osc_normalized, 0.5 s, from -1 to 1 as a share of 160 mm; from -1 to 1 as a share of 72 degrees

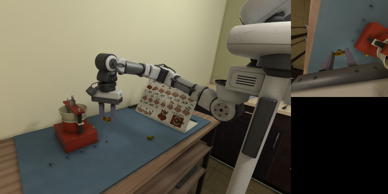R 577 363 1086, -1 0 -100, 84 55 0, 34. Base. Camera 94 659 1362, 65 -70 -30, -71 -70 7

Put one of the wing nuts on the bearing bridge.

[0.479, 0.252, 0.221, 0.004, -0.002, 0.550, 0.57, 0.000, 0.000, 0.000]
